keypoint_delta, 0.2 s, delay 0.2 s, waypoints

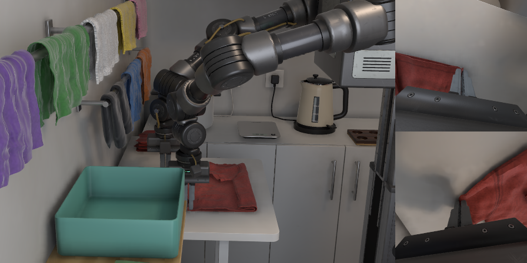R -92 631 1585, 0 100 0, 100 0 2, 3. L -17 631 1344, 0 100 1, -100 0 -1, 4. Base. Camera 645, 0 30 95, 100 -1 0

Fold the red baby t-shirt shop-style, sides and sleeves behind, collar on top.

R500480501495500498505500498 L505496501486499498494501498 B500500500
